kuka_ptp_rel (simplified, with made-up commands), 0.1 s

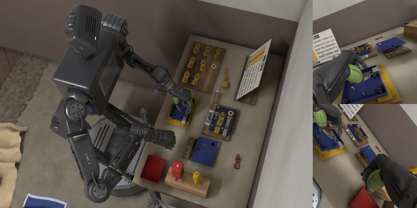R joints 50 49 -77 132 28 -73 59, 375 -106 91, 0 -1 -100, 91 41 -1, 0, tips 21 44 80, 18 47 124, 6 44 74, -10 40 66, -22 39 60. L joints -12 14 -20 127 -1 -55 37, 399 93 51, 26 -35 -90, -96 -7 -25, 6, tips 15 -32 125, 15 -62 126, 6 -44 71, -10 -41 63, -22 -40 57. Torso joints 442. Base. Camera 669 -725 1755, -22 42 -88, 94 33 -7

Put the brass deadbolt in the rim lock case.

L: GRIP(4.7)
L: SET_index({index_x 0.0, index_y 0.9, index_z 0.0})
